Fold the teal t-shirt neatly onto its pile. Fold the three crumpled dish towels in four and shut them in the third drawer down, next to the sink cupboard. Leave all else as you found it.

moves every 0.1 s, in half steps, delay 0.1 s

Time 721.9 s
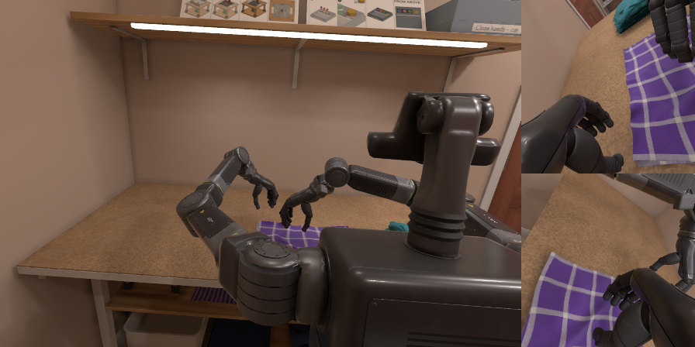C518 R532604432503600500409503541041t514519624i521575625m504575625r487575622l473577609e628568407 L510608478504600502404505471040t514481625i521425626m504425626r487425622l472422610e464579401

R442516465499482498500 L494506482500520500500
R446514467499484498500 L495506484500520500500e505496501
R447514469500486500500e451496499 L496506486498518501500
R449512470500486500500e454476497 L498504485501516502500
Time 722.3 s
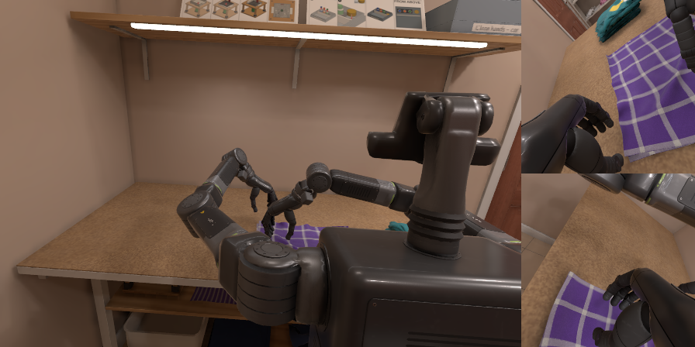C518 R518608425505600499404505528041t514519624i521575625m504575625r487575622l473577609e616569407 L508610475504600501401505486040t515481625i521425626m504425626r487425622l472422610e465579402

R454514474500486500500e455470494 L498508485501516502500
R453512477500486500500e454484493 L496506486500516500500
R458512476500488500500 L499506487498514501500
R475508485
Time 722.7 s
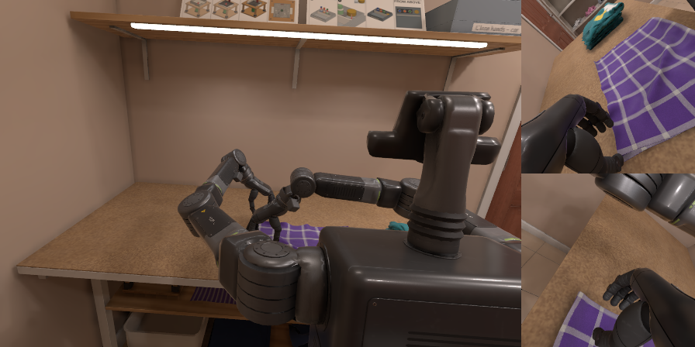C518 R507611419505600499402505518041t514519624i521575625m504575625r487575622l473577609e606564406 L507612472504600501400504499040t514481625i521425626m504425626r487425622l472422610e465579402

hold
hold
hold
hold
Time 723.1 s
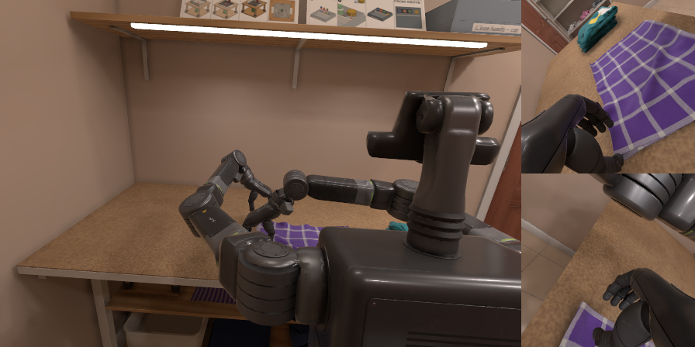C518 R504612418505600500401505515041t514519624i521575625m504575625r487575622l473577609e603565406 L507612471503600500400503502040t515481625i521425626m504425626r487425622l472422610e466579402

hold
hold
R503498498
hold
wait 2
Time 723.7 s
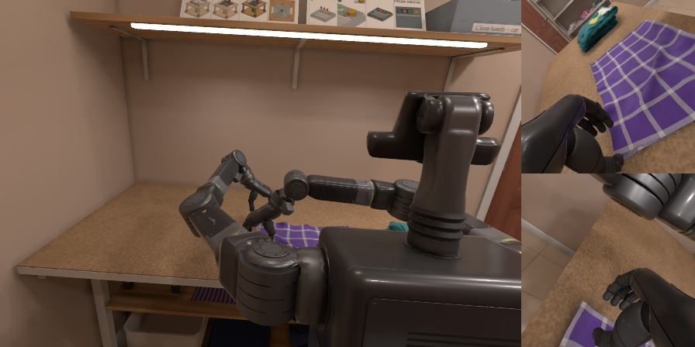C518 R504612418505600500401505515041t514519624i521575625m504575625r487575622l473577609e603565406 L507612471503600500400503502040t515481625i521425626m504425626r487425622l472422610e466579402

R502506496500498500500i500499500 L502508496
R504518495i500501500 L503518493t500501500i500499500m500499500r500499500
R504526495i500499500m500499500 L504526495501500497500
R504530495i500501500m501500500r500499500 L504530495
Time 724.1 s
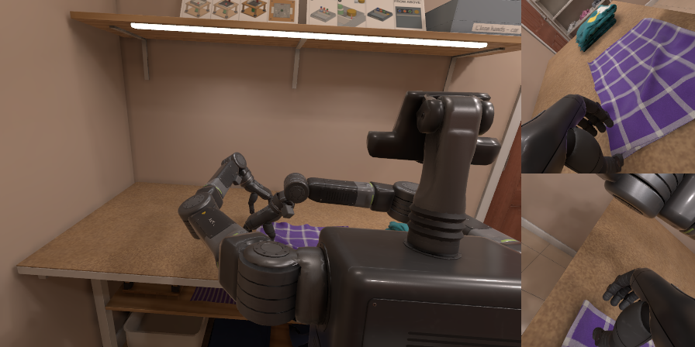C518 R504615417505600499401505514041t514519624i521575625m504575625r487575622l473577609e603567406 L507615471504600500400504502041t514481625i521425626m504425626r487424622l472422610e465581402

R502532496t501505500i500498500m500499500 L504532495
R502532496t501501500i500499500 L504530495
R502526496 L502526496
R502522496t500498500 L502522496
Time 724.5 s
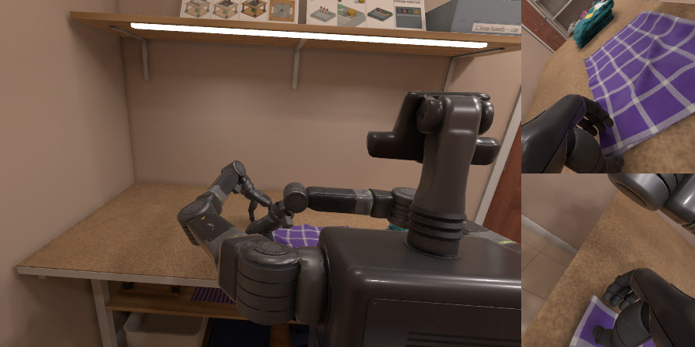C518 R504622417505600500401505514038t515522624i521574625m504574625r487575622l473577609e604571406 L508622471505600500400505502042t514481625i521424626m504424626r487424622l472422610e465585401

hold
L501508497t501500500
R503506501
R502506499499500498500i500501501 L502506499499500498500
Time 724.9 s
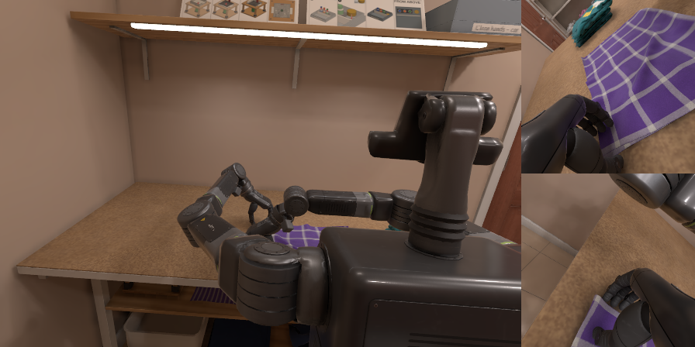C518 R504624417504600500401504514039t515520624i521573625m504574625r487575622l473577609e604572406 L508624470505600501400505502042t514482624i521424626m504424625r487424622l472422610e465586400

hold
Rm501502501
Rm500501500
Rt500502500i500500501m500498500r500498500l500498500 Lt501498500i500502500m500503500r500502500l500502500
R506506499t500504500i500498500m500499500r500493500l500493500 Lt501495499i500504499m500502499r500506500l500506500
Rt501509498i500495499m500497499 Lt501490499i500506499m500503499r500506500l500506500
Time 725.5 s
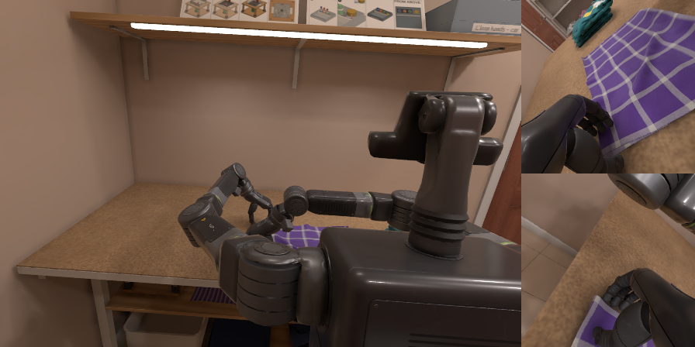C518 R504624417504600499401504515037t515520624i521572626m504573625r487573622l473576609e604573406 L508624471505600500400505502041t515482624i521426626m504426625r487425622l472424610e465586401

R506508499t501515497i500491498m500496499r500495500l500495500 L503506498t501484497i500508498m500503499r500505500
R508506498t500510498i500493498l500497500 Lt501488499i500504500l500502500
R511506498t500509499i500491499m500497500r500498500 L508506498t501485497i500505499m500503499r500502500l500502500
Rt500507499i500492499m500496500r500498500l500497500 Lt501494499i500502500m500503500r500503500l500503500
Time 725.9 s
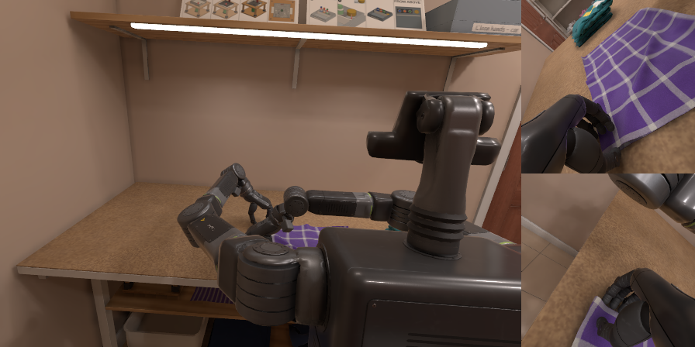C518 R504624417504600499401504514020t516534622i521568624m504569624r487567622l473569610e604573406 L508624471505600500400505502026t515472623i521433624m504429624r487431622l472429610e465586401

R508504498t501506498i500493499r500497500l500497500 Lt501489498i500505499m500505500r500503500l500504500
Rt500506499i500492499m500496500r500496500l500496500 L503502498i500504499r500503500
R506504499t500504499i500494499m500496500r500496500l500496500 Lt501493498i500504499m500504500r500503500l500503500
R507504500t500503499r500497500e500494500 L502502496t500495499i500504500m500504500r500503500l500503500
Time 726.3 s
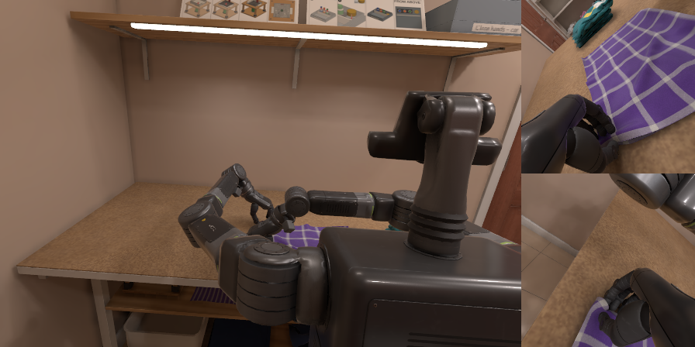C518 R505624416504600499401504514007t516541621i521560624m504565624r487563622l472565610e605573406 L509624471506600500400506502012t516462621i521438623m504433624r487435622l472433610e466586401

R509504499t500503499i500496499m500496500r500497500l500497500 Lt500496499m500504500r500503500l500503500
Lt500496499i499504500m500503500r500503500l500503500
R508502498t500503500i499497500m500497500r500498500 L501502497t500495499i499505499m500504500r500503500l500503500
Ri499496500m500497500r500498500l500498500
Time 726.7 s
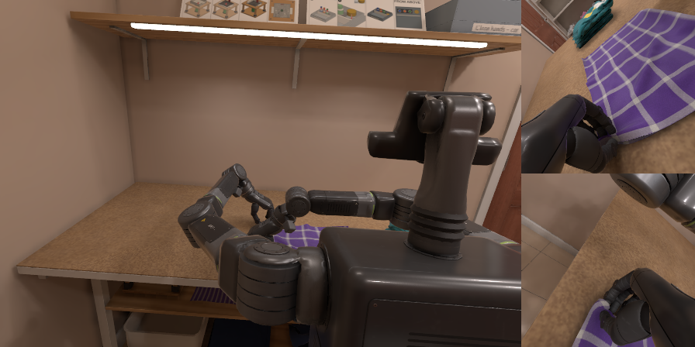C518 R506624417505600499401505514002t516543620i521558623m504562624r487560622l472561610e605572406 L509624470506600500400506502007t516460621i521440624m504436624r487439622l472437610e465586401

R506504499t501504499m500497500r500498500 Lt500495499i500505499m500503500r500502500l500502500
R506504499t501505499i500494499m500496500r500497500l500497500 Lt500494499i500505499m500503500r500502500l500502500
R509504499i500494498m500496499r500497500 L502502499t500494498i500506499r500502500
Rt501506498i500493498r500497500l500497500 Lt500493498m500503500r500502500l500502500
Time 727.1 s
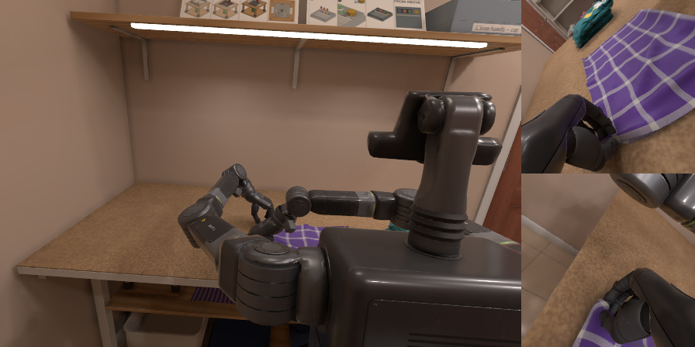C518 R506624416505600499401505514000t516544621i521558625m504559624r487557622l472559610e606572406 L509624470506600500400506502004t516459622i520441624m504439624r487441622l472440610e465586401

Rt501506498i500492498m500497499 Li500507498m500504499r500503500l500502500
Lt500493497l500502500
Rr500499500 Lt500492497i500507498
Rt501507497i499492497m500497499r500498500l500499500 Ll500501500
hold
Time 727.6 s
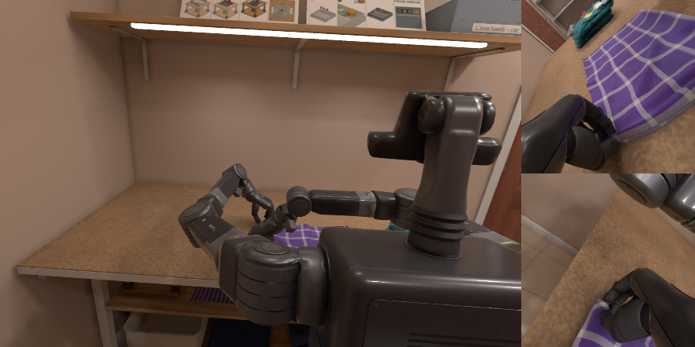C518 R506624416504600499401505515000t516544621i521557625m504557624r487554622l472556610e606572406 L509624470506600500400506502002t516459622i521442624m504441624r487444622l472442610e466586401

Lr500501500
Lm500503499
hold
R506504499 L501502497
R511498498500500500500 L505496497l500501500
R515490498501500502500 L511488498499500503500r500501499
R517480497502500503500 L515478498500500504500i500507498
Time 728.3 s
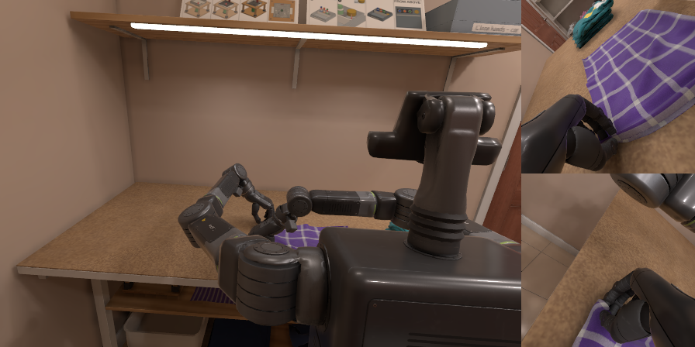C518 R507624416505600499401505514000t516544621i520557625m504557624r487553622l472556610e607572407 L509624470506600500400506502002t516459622i521442624m504442624r487444622l472443610e466586401

R517472497500500504500 L519472496t501491497
R517470497501500506500 L518470494500500504500
R517470497501500506500 L519470496m500503500r500501500
R518472499500500504500 L520470498i499507498l500501500
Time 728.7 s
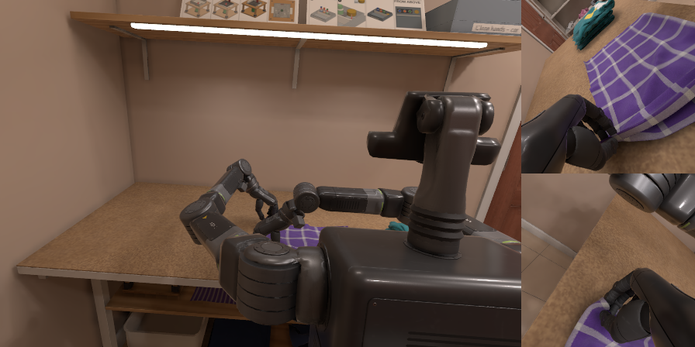C518 R510619416501600500401501515000t516544621i520557625m504556624r487553622l472556610e612570407 L513619470503600500400503502001t517459622i521443625m504442624r487445621l472444610e466584402

R518474499500500504500 L519474496499500503500t500490496e507482508
R514478496500500504500 L514476496500500504500i499508498m500503499r501502500
R512482497 L512480497l500501500
R507488496 L508488498t501489496i500508497m500503499
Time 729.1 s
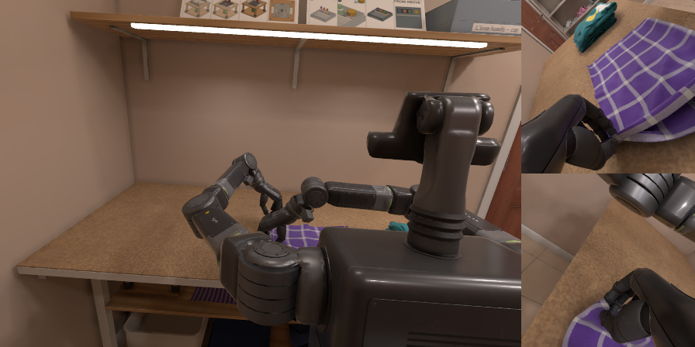C518 R513614416497600500401497515000t516544621i520557625m504556624r487553622l472556610e617569407 L516614470500600500400500502001t516459622i521443625m504443625r487446622l472444610e468581403

Li500508497m500503499
Lr500501500l501501500
hold
R502498499501500502500 Lm501503499
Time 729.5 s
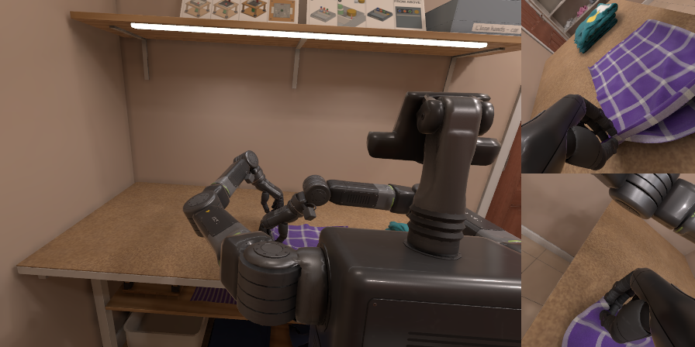C518 R514613416497600500401497515000t516544621i520557625m504556624r487553622l472556610e617568407 L516613470500600500400500502001t517459622i521444625m504443625r488447622l473446610e468580403

R503496498 L505496497t500488496
R510486497 L510486497501500502500
R517474497499500503500 L517474497i499509497r500501500
R521470497500500504500e522486498 L521470497499500503500m500504499
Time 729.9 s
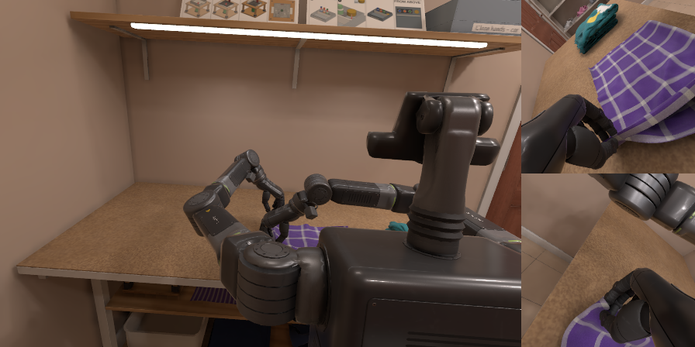C518 R515611416496600501401496515000t516544621i520557625m504556624r487553622l472556610e618568407 L518611470500600500400500502001t517459623i521443625m505443625r488447622l473446610e468580403

R523470496 L523470496m500504498l500501500
R523470496500500504500 L523470496500500504500t500488495r500502500
R523472496500500504500 L526470496m500504498
R527472498500500504500 L528470497
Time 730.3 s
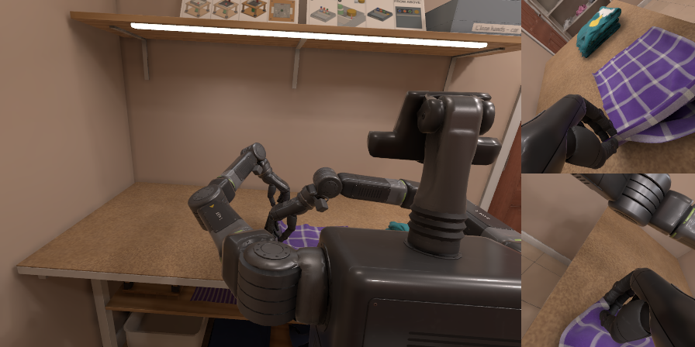C518 R519605416493600501401493515000t516544621i520557625m504556624r487553622l472556610e624565407 L522605469497600500400497502000t516459623i521443626m504444625r488448622l473447610e471576405

R530472496 L530470496501500502500
R534472494500500504500 L532474495500500504500
R536472495500500504500 L536474495500500504500
R539474495500500504500 L542472496500500504500
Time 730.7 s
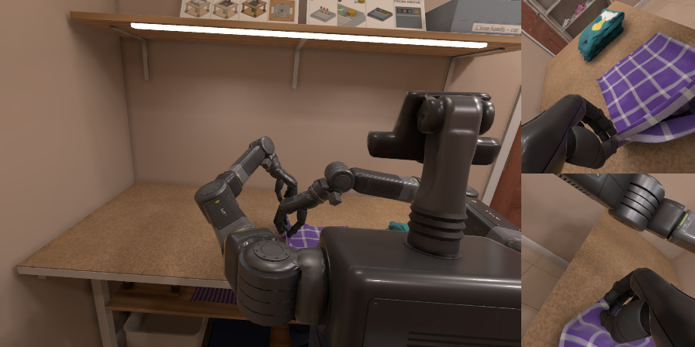C518 R526599415490599501402490515000t516544621i520557625m504556624r487553622l472556610e631564406 L529599469495600500400495502000t516459623i521443626m504444625r488449622l473447610e475573407

R544474495500500504500 L545474497500500504500
R548476495500500504500e550496486 L548474495501500506500
R551478495501500506500e554498484 L552476494501500506500
R554480496501500506500 L554480493501500506500
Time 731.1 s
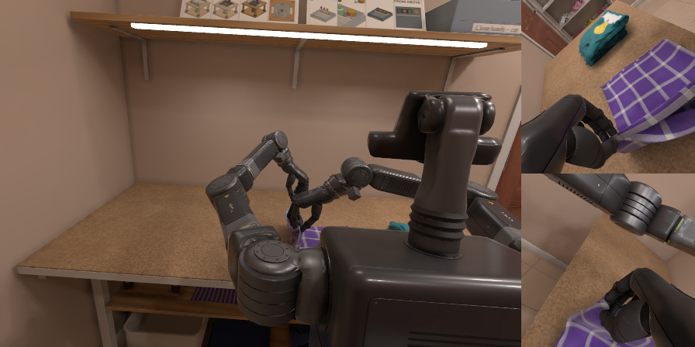C518 R535594415486599502402486515000t516544621i520557625m504556624r487553622l472556610e641563404 L538594469491600500400491502000t516459623i521443626m504444625r488449622l473447610e481569409

R555488495500500504500 L555488495499500505500e543480509
R555494495500500504500 L554492496500500504500
R554502493500498504500 L554500493502500503500
R552510494500498504500 L554510493502500503500
